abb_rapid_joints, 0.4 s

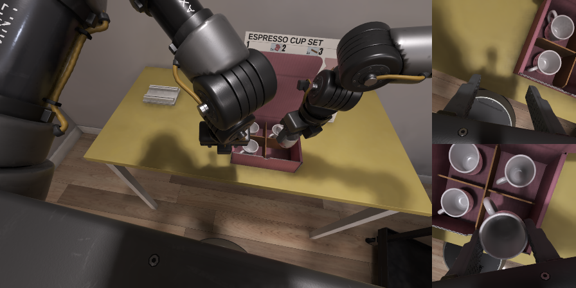R joints 106 24 -106 116 -69 -1 -30, 501 -129 141, 18 11 -98, 53 -85 0, 54. L joints 122 -4 -113 132 -68 -4 -126, 412 62 166, 37 8 -93, 21 -98 0, 63. Torso joints 699. Base. Camera 121 17 584, 56 12 -82, 22 -98 0
T_ROB_R: MoveAbsJ [106.1,23.8,-106.3,115.9,-68.9,-1.3,-30.3], vmax, fine, tool0;
T_ROB_R: g_MoveTo 54.3;
T_ROB_L: MoveAbsJ [122.1,-4.5,-113.0,131.8,-68.5,-4.4,-125.7], vmax, fine, tool0;
T_ROB_L: g_MoveTo 62.5;
Set_torso [698.7];
Set_base [0.0,0.0,0.0];

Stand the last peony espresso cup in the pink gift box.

T_ROB_R: MoveAbsJ [105.3,23.7,-106.5,115.7,-68.5,-2.0,-31.2], vmax, fine, tool0;
T_ROB_R: g_MoveTo 48.4;
Set_base [0.2,0.0,0.0];
